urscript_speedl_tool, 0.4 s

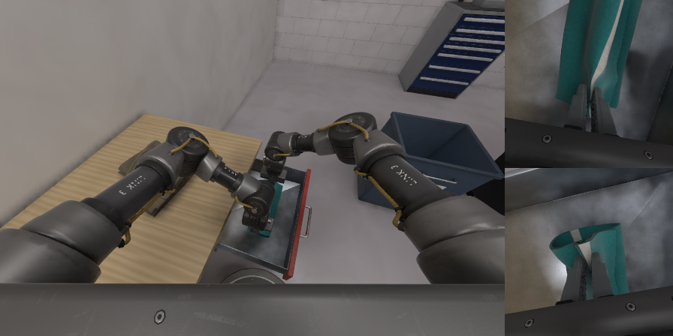R 98 699 451, 4 99 13, 95 0 -32, 9. L 29 699 251, 8 97 24, 95 0 -32, 8. Base. Head 0 52. Camera 1416, 0 79 62, 100 0 0

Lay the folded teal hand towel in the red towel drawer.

speedl(in_tool([-0.003, -0.004, 0.019, 0.00, 0.00, 0.00]), a=5) # right
rq_move(241) # right
speedl(in_tool([-0.006, -0.005, 0.019, 0.00, 0.00, 0.00]), a=5) # left
rq_move(244) # left
set_base([0.000, 0.000, 0.000])
set_head([0.00, 0.00])
